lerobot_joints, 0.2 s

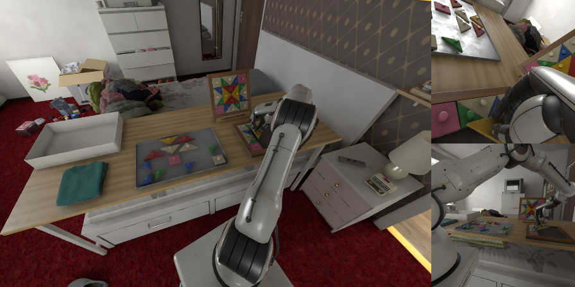R joints 58 49 64 17 87 -131, 534 -489 77, 5 3 -100, 84 54 5, 6, tips 22 51 176, 34 78 179, 9 79 178, -14 59 86, -31 57 78. Torso joints 460. Base. Camera 11 113 728, 60 -35 -72, -50 -86 0
{"j1.pos": 58.3, "j2.pos": 49.0, "j3.pos": 63.7, "j4.pos": 16.8, "j5.pos": 87.1, "j6.pos": -131.1, "grip.pos": 4, "thumb_x.pos": 21.6, "thumb_y.pos": 51.3, "thumb_z.pos": 176.4, "index_x.pos": 33.6, "index_y.pos": 78.0, "index_z.pos": 178.7, "middle_x.pos": 9.2, "middle_y.pos": 79.1, "middle_z.pos": 178.0, "ring_x.pos": -14.0, "ring_y.pos": 59.2, "ring_z.pos": 85.8, "little_x.pos": -30.8, "little_y.pos": 57.4, "little_z.pos": 77.7, "t1.pos": 460.0, "forward.pos": 0.0, "left.pos": 0.0, "turn_left.pos": 0.0}

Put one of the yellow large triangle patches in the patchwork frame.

{"j1.pos": 58.4, "j2.pos": 50.0, "j3.pos": 62.2, "j4.pos": 16.0, "j5.pos": 88.7, "j6.pos": -132.5, "grip.pos": 0, "thumb_x.pos": 21.5, "thumb_y.pos": 54.8, "thumb_z.pos": 175.4, "index_x.pos": 33.1, "index_y.pos": 75.8, "index_z.pos": 178.0, "middle_x.pos": 9.1, "middle_y.pos": 77.8, "middle_z.pos": 177.5, "ring_x.pos": -14.3, "ring_y.pos": 59.5, "ring_z.pos": 85.0, "little_x.pos": -30.4, "little_y.pos": 57.4, "little_z.pos": 77.8, "t1.pos": 460.0, "forward.pos": -0.1, "left.pos": 0.0, "turn_left.pos": 0.0}
